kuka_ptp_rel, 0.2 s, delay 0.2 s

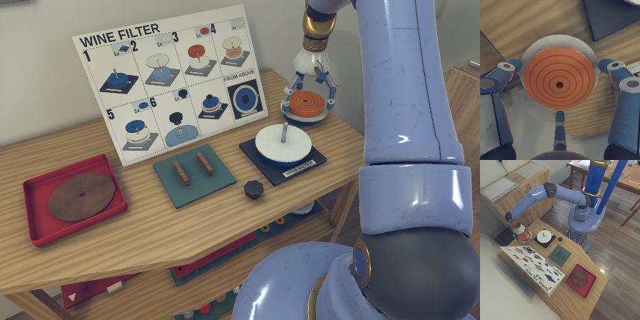R joints 43 50 4 68 -3 62 -63, 499 -384 53, 0 0 -100, 92 40 0, 124, tips 0 -70 147, 60 35 146, -61 35 147. Torso joints 453. Base. Camera 64 228 526, 54 -46 -70, -65 -76 0

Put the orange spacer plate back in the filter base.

GRIP(90.2)
SET_thumb({thumb_x 0.0, thumb_y -2.4, thumb_z 0.5})
SET_middle({middle_x 2.8, middle_y -1.7, middle_z 0.0})
